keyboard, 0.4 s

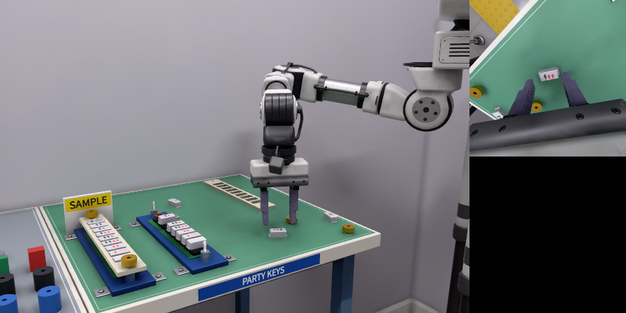R 90 326 861, 2 100 0, -100 2 -8, 46. Base. Camera 1186, 0 22 98, 100 1 0

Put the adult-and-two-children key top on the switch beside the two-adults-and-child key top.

> a2 f11 s2
